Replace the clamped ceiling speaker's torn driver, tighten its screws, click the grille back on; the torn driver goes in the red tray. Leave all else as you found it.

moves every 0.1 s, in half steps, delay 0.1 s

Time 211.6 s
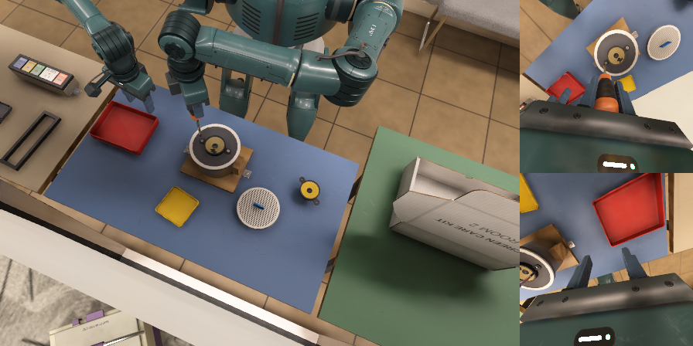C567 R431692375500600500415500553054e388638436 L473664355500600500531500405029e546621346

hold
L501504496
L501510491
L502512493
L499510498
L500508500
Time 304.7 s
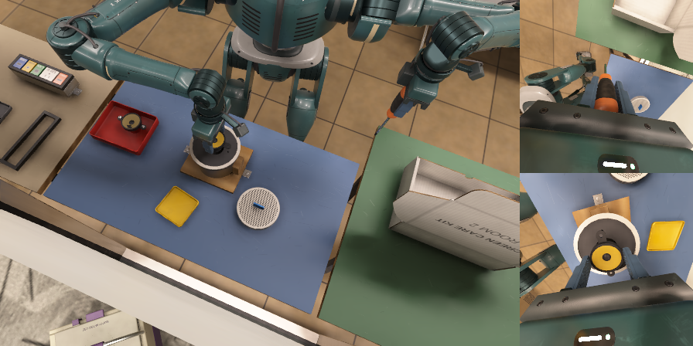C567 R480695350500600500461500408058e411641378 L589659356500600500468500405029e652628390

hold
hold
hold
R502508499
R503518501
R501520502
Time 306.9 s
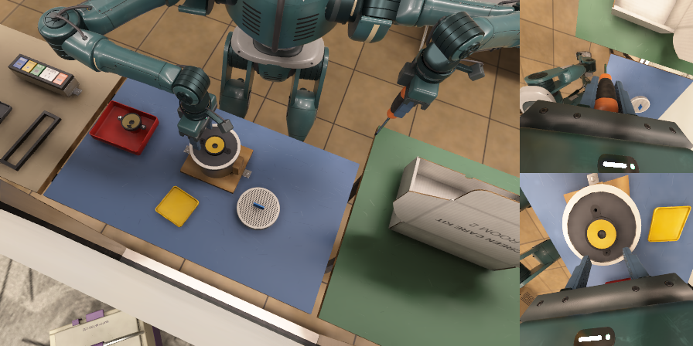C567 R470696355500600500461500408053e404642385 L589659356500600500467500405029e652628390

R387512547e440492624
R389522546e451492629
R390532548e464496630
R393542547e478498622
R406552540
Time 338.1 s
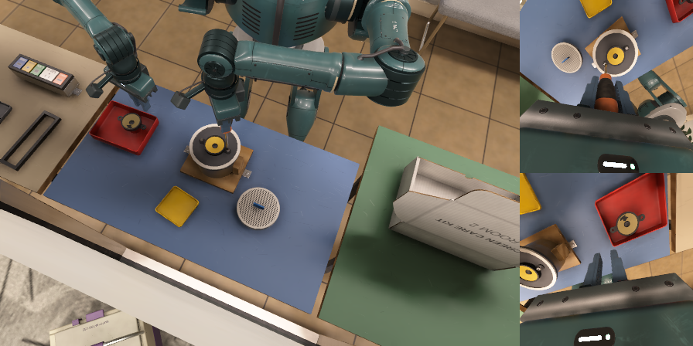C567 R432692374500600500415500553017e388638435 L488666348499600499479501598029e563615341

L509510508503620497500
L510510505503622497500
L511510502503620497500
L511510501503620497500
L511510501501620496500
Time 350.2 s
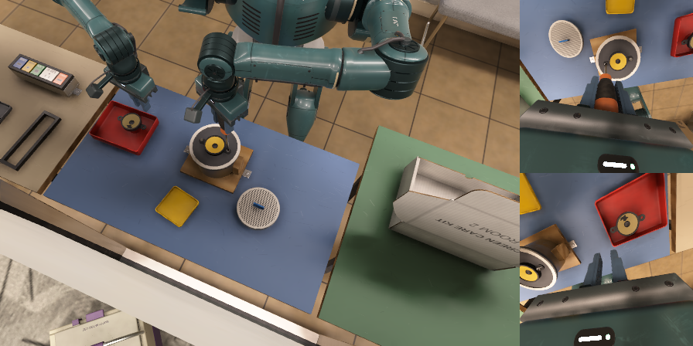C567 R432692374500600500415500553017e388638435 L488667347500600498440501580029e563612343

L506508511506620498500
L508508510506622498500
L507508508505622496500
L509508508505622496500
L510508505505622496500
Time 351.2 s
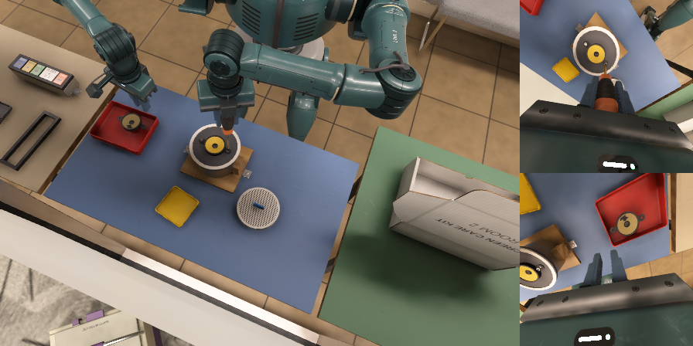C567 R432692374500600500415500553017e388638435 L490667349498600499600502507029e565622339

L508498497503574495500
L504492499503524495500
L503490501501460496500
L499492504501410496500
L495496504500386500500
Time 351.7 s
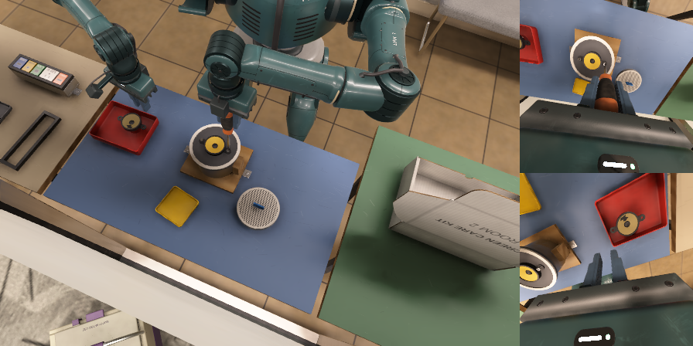C567 R432692374500600500415500553017e388639435 L491666349500600500594500466029e564623339

L492500503500382500500
L494500502500382500500
L492500503498380501500
L493500498498382501500
L493498498500382500500
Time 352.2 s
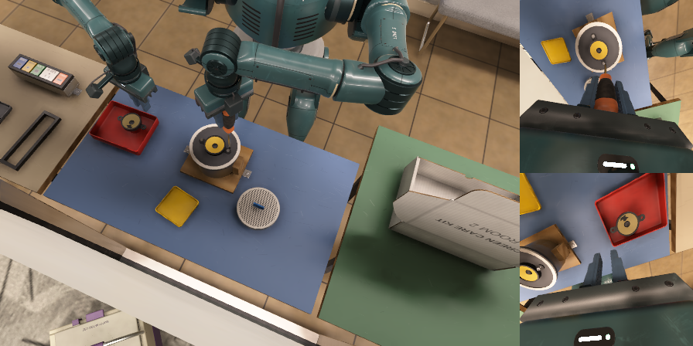C567 R432692374500600500415500553017e388639435 L489666349500600500576500565029e563619341

L494500496500380500500e498474507
L496500495500382500500
L497500492500380500500
L497500492500382500500
L500500494499382498500
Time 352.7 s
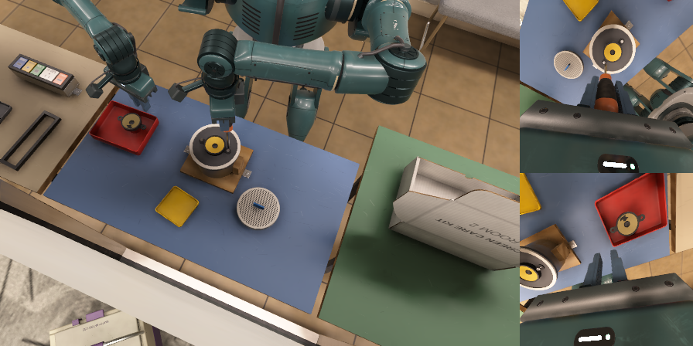C567 R432692374500600500415500553017e388638435 L488666348500600500480499598029e563613342

L500498494499380498500
L502498493500380500500
L504500494498380501500e504468513
L507500496499382498500
L505498496499382498500
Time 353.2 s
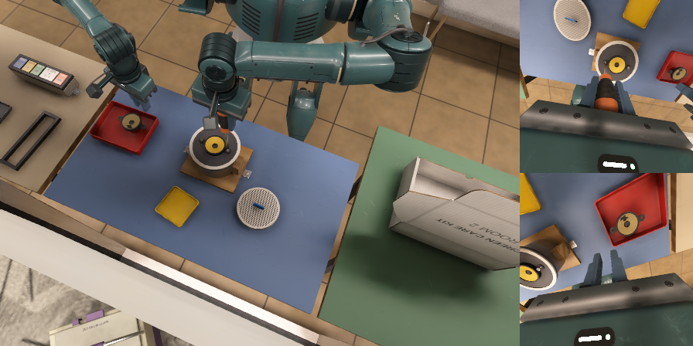C567 R432692374500600500415500553017e388638435 L488666347499600500404499529029e563607344

L506498498500380500500
L508500499500380500500
L508500499500382500500
L506500500500388500500
L503508503500428500500
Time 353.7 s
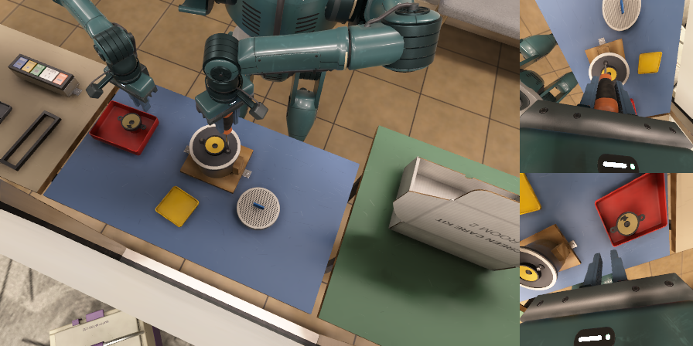C567 R432692374500600500415500553017e388638435 L490666346500600500428500430029e564599348

L501516502500472500500
L500514500
hold
hold
L497508499499548498500
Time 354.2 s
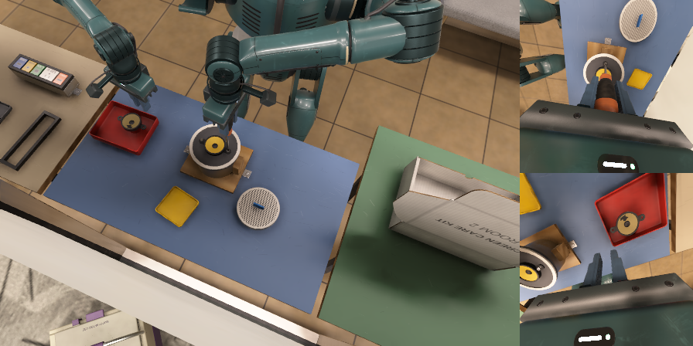C567 R432692374500600500415500553017e388638435 L490668346499600500454499411029e564597349

L496510499500596500500
L494510500502618499500
L494510500502622499500
L492510503502622499500
L495510504503622501500
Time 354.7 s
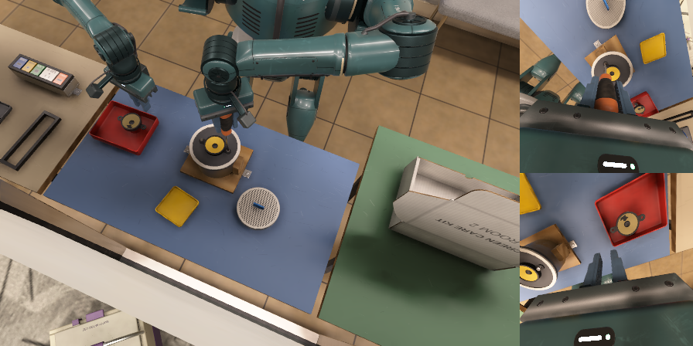C567 R432692374500600500415500553017e388638435 L489668346500600499403500476029e563603346

L496510506504622501500
L496510508504622501500
L497510510504622499500
L498510511504622499500
L501508510504622499500e499524492
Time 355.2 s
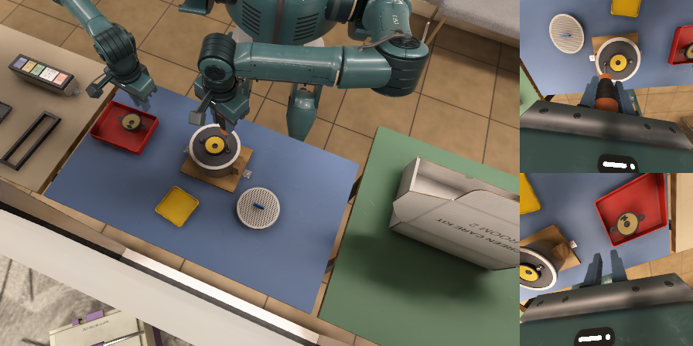C567 R432692374500600500415500553017e388638435 L488668347500600498432501573029e563610343

L504508511506622498500e501524491
L506508511506622498500e503526490
L506508511506622498500
L508508510505620496500
L509508508505622496500
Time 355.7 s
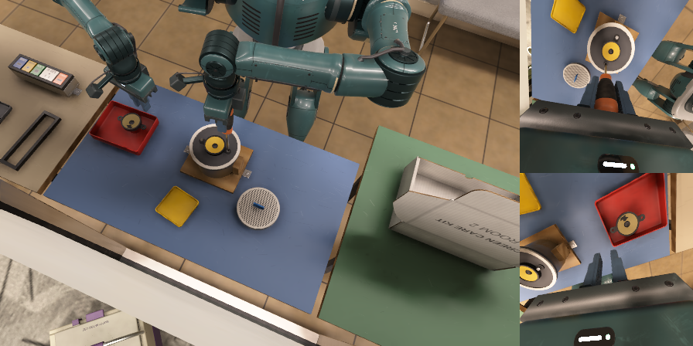C567 R432692374500600500415500553017e388638435 L488668349499600498532502595029e563615341

L510508505505622496500
L512508504505622496500
L511508502503622495500
L511508501503620495500
L510508499503620495500
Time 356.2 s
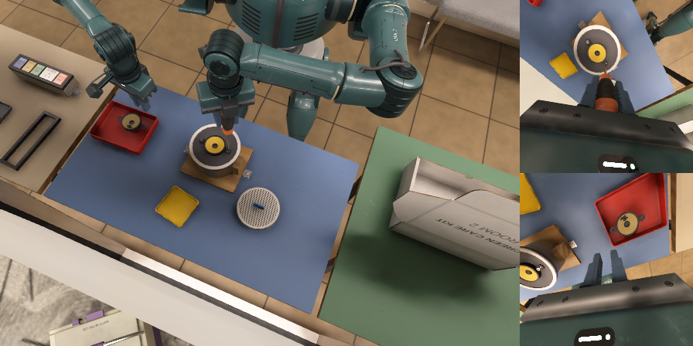C567 R432692374500600500415500553017e388638435 L490668349498600498598502517029e565621340

L509506497503614495500
L508500497503574495500
L504492501503522495500
L503490503503460495500
L501492504501412496500
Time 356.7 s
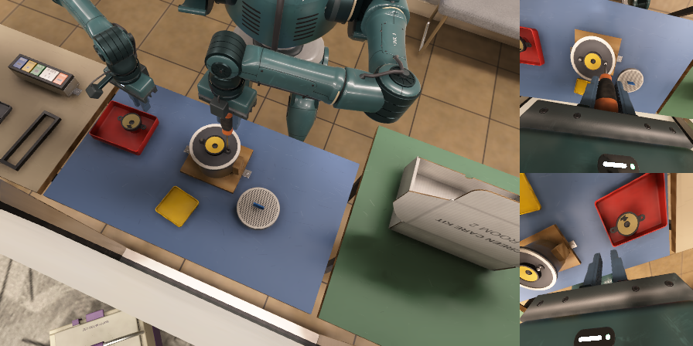C567 R432692374500600500415500553017e388638435 L491667349499600500591501459029e565624339

L495496504499386498500e496478506
L492498503500382500500
L492498503500380500500
L494500500498380501500
L493500498498380501500
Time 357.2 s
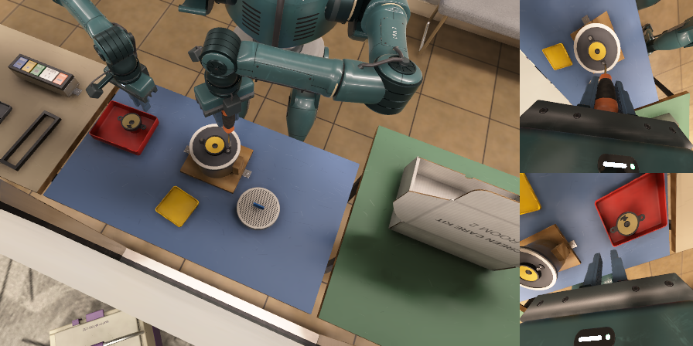C567 R432692374500600500415500553017e388638435 L490666349501600500583499556029e564619340

L492500496500382500500e498476507
L494500496500380500500
L496500495498382501500
L498500494498382501500
L498500494500380500500
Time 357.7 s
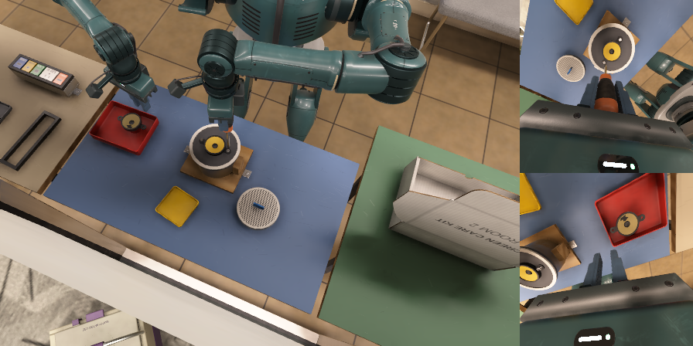C567 R432692374500600500415500553017e388638435 L488666348500600500491500600029e563613342

L499500492500380500500
L502500493500380500500
L502498493500382500500e502470512
L504498494500382500500
L504500494499380498500
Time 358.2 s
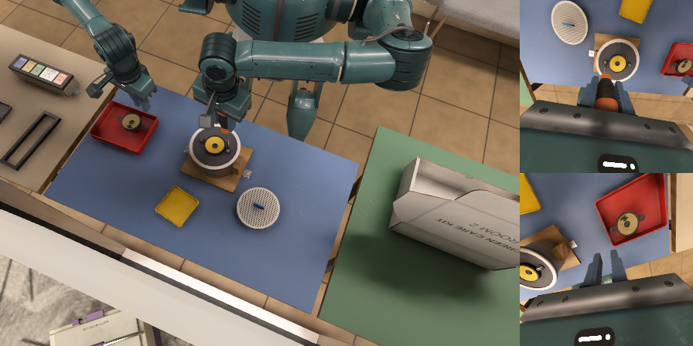C567 R432692374500600500415500553017e388638435 L488666347499600500408499539029e563608344

L505500496499382498500
L506500498500382500500
L506498500500380500500
L508498499500382500500
L507502502500388500500
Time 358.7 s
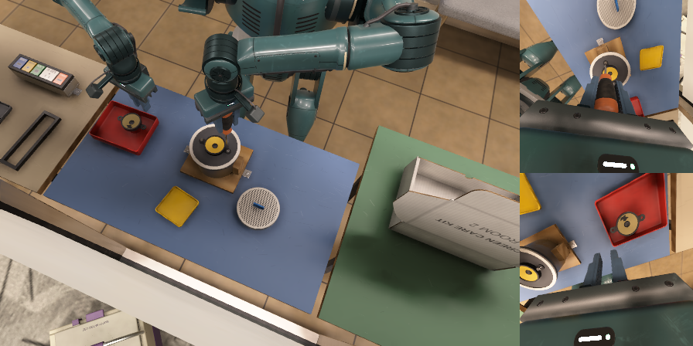C567 R432692374500600500415500553017e388638435 L490666346500600500422500438029e564600348

L505510503500428500500
L503516501
L500512500
hold
hold
L497510499499548498500
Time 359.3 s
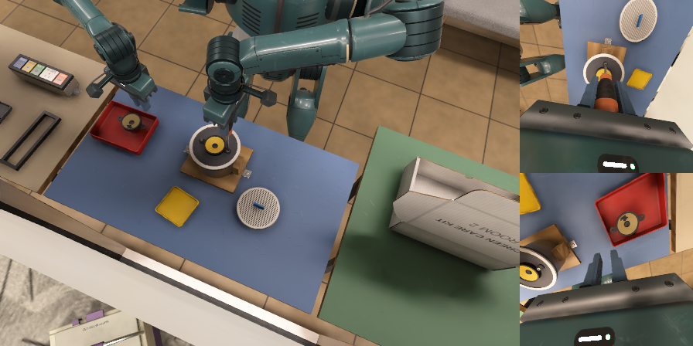C567 R432692374500600500415500553017e388638435 L490668346499600500454499411029e564597350

L495510497499596498500
L493510498502618499500
L494510500502622499500
L493510504503622501500
L494510506503622501500
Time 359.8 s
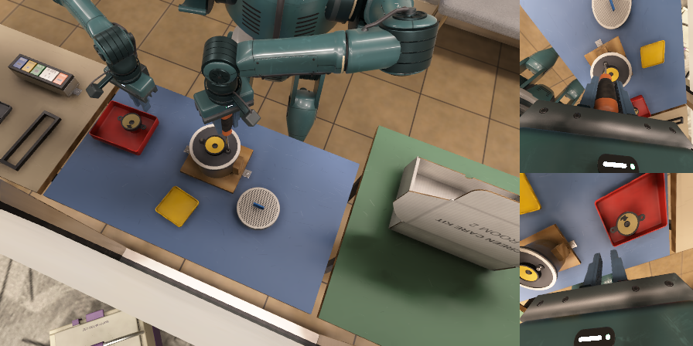C567 R432692374500600500415500553017e388638435 L489668346500600499403500475029e563604346

L494510506504622501500e498528488
L496510508504622501500e498528488
L497510510504622499500
L499510511504622499500
L501510510504622499500
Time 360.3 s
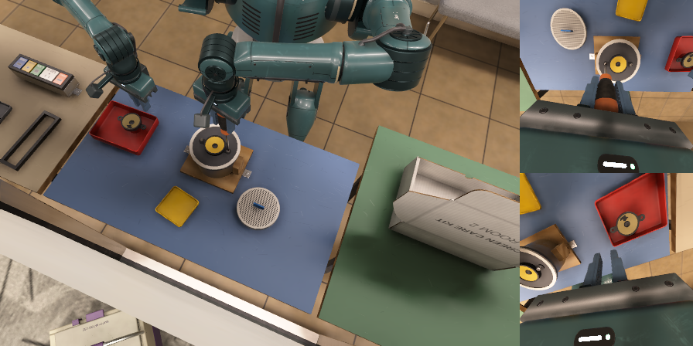C567 R432692374500600500415500553017e388638435 L488668347500600498425501566029e563609344

L504510511506622498500
L504508511506622498500
L506508511506622498500
L508508510505622496500
L509508508505622496500
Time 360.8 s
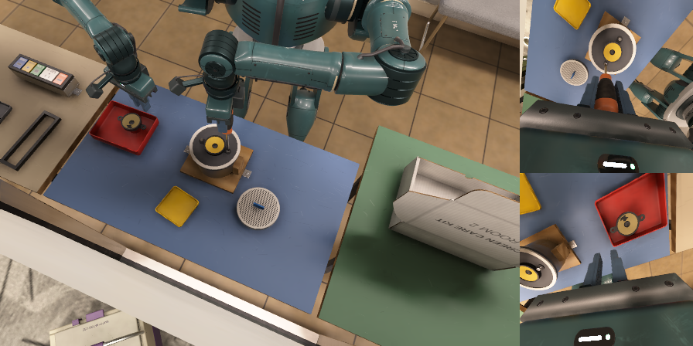C567 R432692374500600500415500553017e388638435 L488668349499600498532502595029e563616341

L510508505505622496500
L512508504505622496500
L511508502504620494500
L511508501503620495500
L510508499503622495500
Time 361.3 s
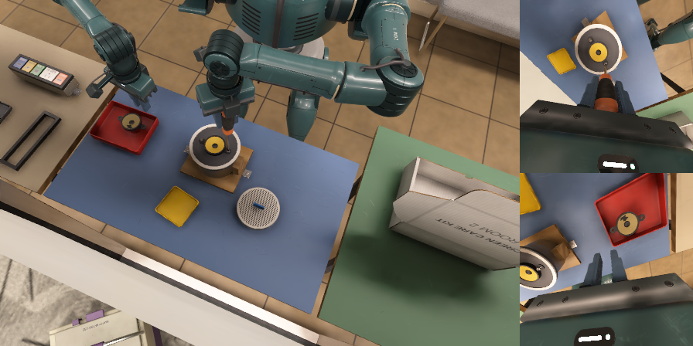C567 R432692374500600500415500553017e388638435 L490668349498600499596502528029e565620340

L509508497503616495500
L508500497503574495500
L506492500503522495500
L503490503503458495500e497480505
L499492504501412496500
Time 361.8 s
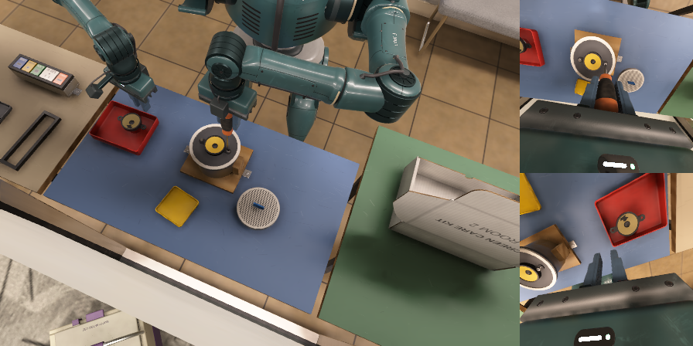C567 R432692374500600500415500553017e388638435 L491667348499600500590501457029e565624339

L495496504499388498500
L492498503500382500500
L494500500500380500500
L494500500498382501500
L494500500498380501500
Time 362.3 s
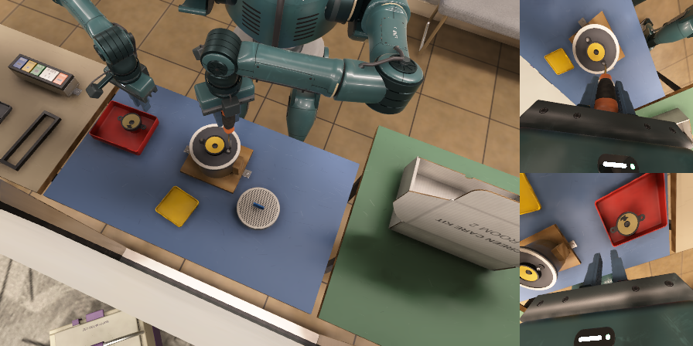C567 R432692374500600500415500553017e388638435 L490666349501600501588499547029e564618341

L493500498500380500500
L494500496500380500500
L496500493500380500500
L496500495498382501500e499474509
L498500494500380500500
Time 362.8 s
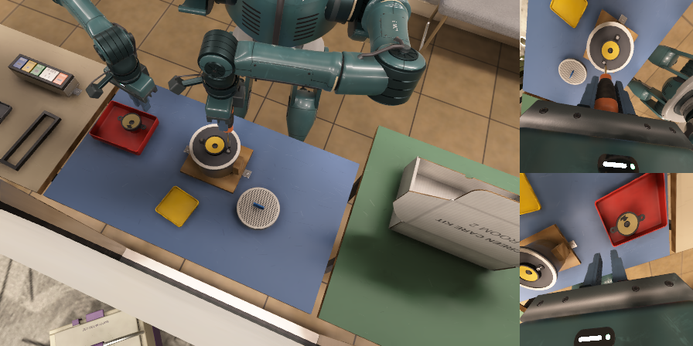C567 R432692374500600500415500553017e388638435 L488667349500600500501500600029e563614342

L500500494500382500500
L501500491500382500500
L504498492499380498500e500470513
L503498495499380498500
L505498496500380500500
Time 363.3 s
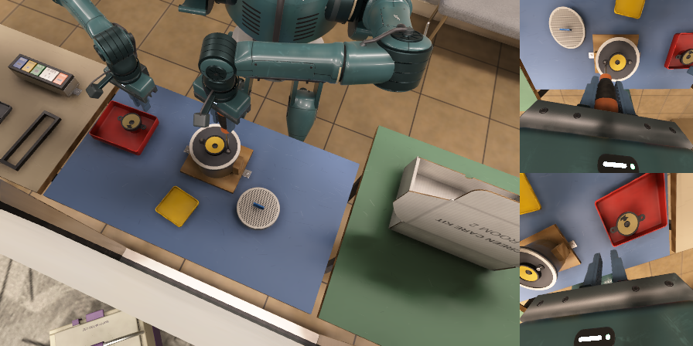C567 R432692374500600500415500553017e388638435 L488667347500600500413500549029e563607345

L505500496500380500500
L508500497500382500500
L506500498499382498500
L506498500499382498500e498462524
L507500502500388500500
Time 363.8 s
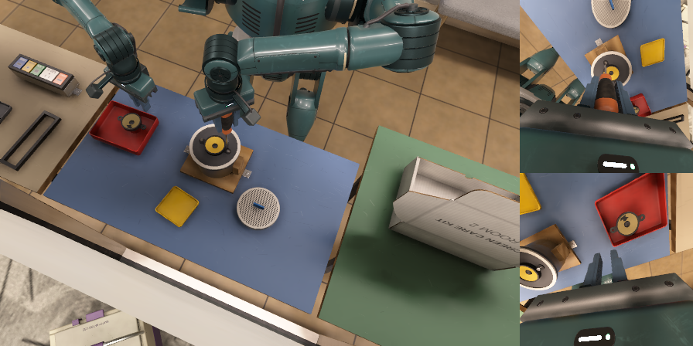C567 R432692374500600500415500553017e388638435 L490667346500600500415500447029e564600348

L505508503500430500500
L503516501500472500500
L500514500
hold
hold
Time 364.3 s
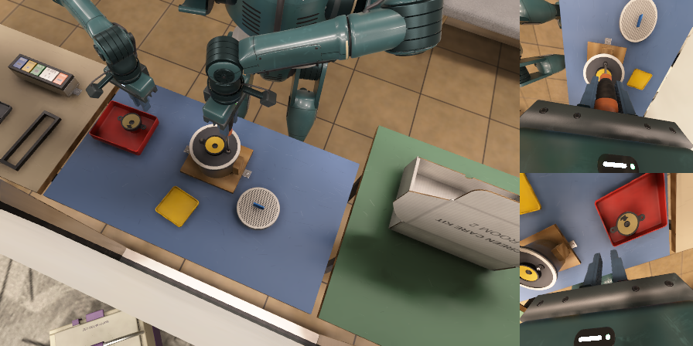C567 R432692374500600500415500553017e388638435 L490668346499600500454499411029e563595351

L497510499499548498500
L496510499500596500500
L494510500502620499500
L492510501502622499500
L493510504502622499500
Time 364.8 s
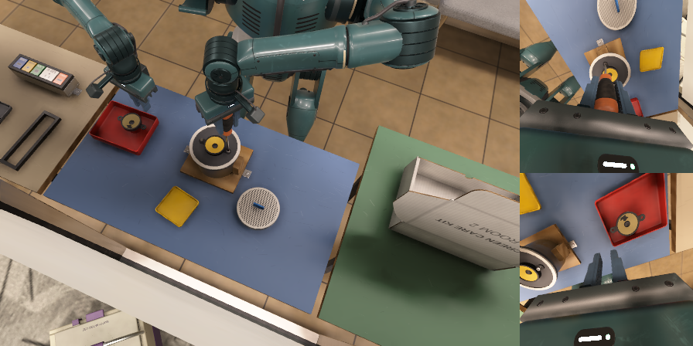C567 R432692374500600500415500553017e388638435 L489668346500600499406500465029e563601348

L494510506503622501500
L494510506504622501500
L496510508504622501500
L497510510504622499500
L499510511504622499500
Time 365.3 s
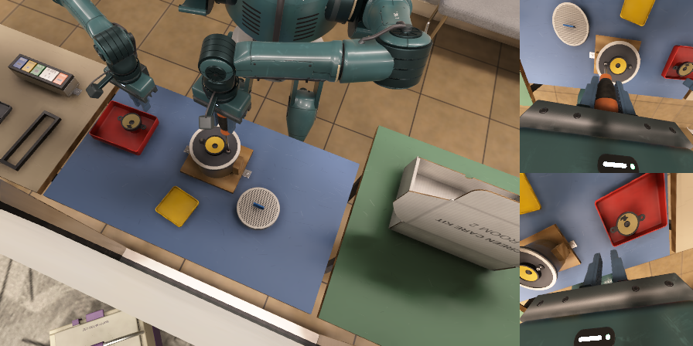C567 R432692374500600500415500553017e388638435 L488668347500600498418501557029e563607345

L499510511506622498500
L504510511506622498500
L506510511506622498500e503526490
L508508510506622498500e503524490
L508508510507622496500e501526491
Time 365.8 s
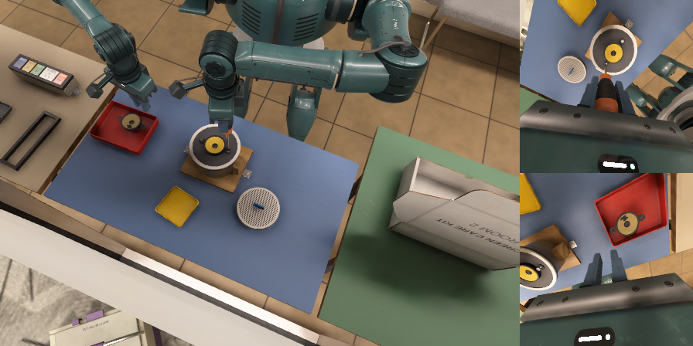C567 R432692374500600500415500553017e388638435 L488668348498600498522503598029e563614342

L509508508505622496500
L511508507505622496500
L512508504504622494500
L511508502504622494500
L511508501504622494500
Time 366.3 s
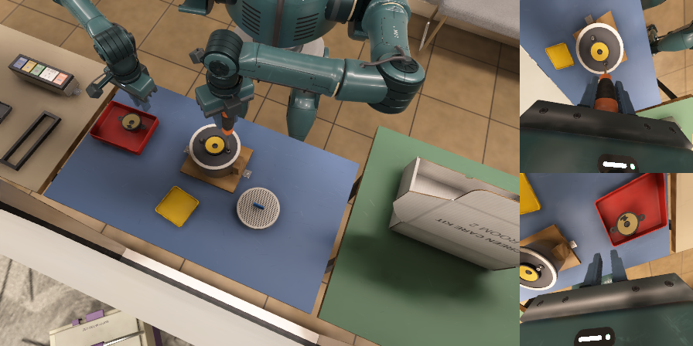C567 R432692374500600500415500553017e388638435 L489668349498600498596502528029e565620340

L510508499503622495500
L510508499503614495500
L508500497503574495500
L506492500503522495500
L503490501503460495500
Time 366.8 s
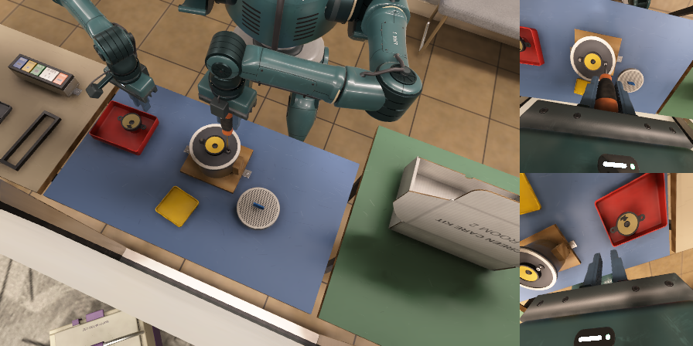C567 R432692374500600500415500553017e388638435 L491668349499600499590501455029e565623339

L499492504503410495500
L495498504499386498500e496478506
L494498502498382501500
L494498502498382501500
L492500501500380500500
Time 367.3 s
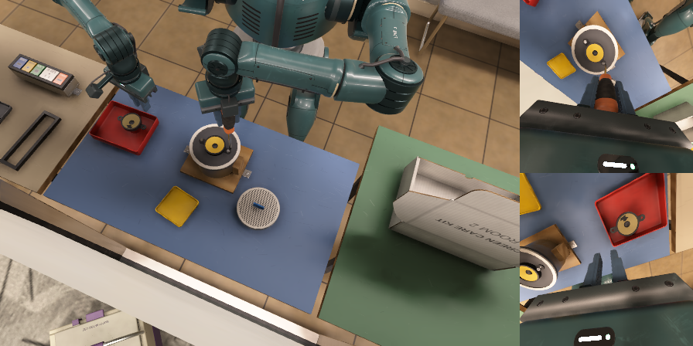C567 R432692374500600500415500553017e388638435 L490667349501600500593499537029e564619340

L493500498500380500500
L492500496498380501500e499474509
L494500496498382501500
L496500495500382500500
L498500494500382500500
